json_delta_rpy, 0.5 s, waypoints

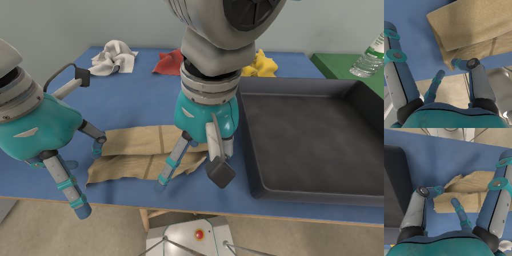R 281 -50 51, -1 0 -100, 77 64 -1, 22, tips 0 -18 123, 96 0 108, 0 18 123, -95 0 110. L 293 159 45, 0 -1 -100, 35 -94 1, 22, tips 0 18 123, 96 0 108, 0 -18 123, -95 0 110. Base. Head -9 52. Camera 151 -11 278, 61 -9 -79, -15 -99 0

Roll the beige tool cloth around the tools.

{"right": {"position": {"x": 14.1, "y": 2.5, "z": 4.2}, "rotation": {"roll": 0.0, "pitch": -0.3, "yaw": -13.4}, "thumb": {"thumb_x": 0.0, "thumb_y": -0.7, "thumb_z": -0.7}, "index": {"index_x": -0.4, "index_y": 0.0, "index_z": 0.5}, "middle": {"middle_x": 0.0, "middle_y": 0.8, "middle_z": -0.2}, "ring": {"ring_x": -2.0, "ring_y": 0.0, "ring_z": -2.0}}, "left": {"position": {"x": 16.3, "y": -12.0, "z": 4.2}, "rotation": {"roll": 0.1, "pitch": 0.2, "yaw": 19.9}, "thumb": {"thumb_x": 0.0, "thumb_y": 0.7, "thumb_z": 0.0}, "index": {"index_x": 0.1, "index_y": 0.0, "index_z": -0.1}, "middle": {"middle_x": 0.0, "middle_y": -0.3, "middle_z": -0.6}, "ring": {"ring_x": -1.8, "ring_y": 0.0, "ring_z": -1.7}}, "base": {"forward": 0.1, "left": 0.0, "turn_left": 0.0}}
